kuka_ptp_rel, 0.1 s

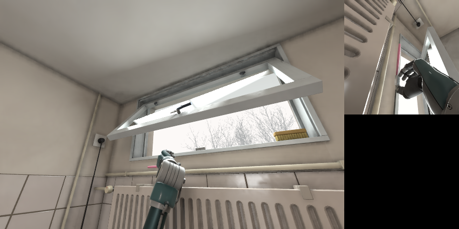R joints 97 26 19 85 -22 -61 -102, 427 -624 1821, -3 -98 18, 94 4 34, 21, tips 14 28 124, 21 67 125, 4 63 124, -13 60 121, -27 62 109. Torso joints 913. Camera 91 -64 1745, 48 -76 44, -85 -53 0

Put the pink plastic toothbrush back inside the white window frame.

PTP_REL {A1 3.19, A2 0.61, A3 -1.18, A4 -5.34, A5 -0.50, A6 2.54, A7 0.60}
GRIP(6.1)
SET_thumb({thumb_x 0.0, thumb_y 1.0, thumb_z -0.4})
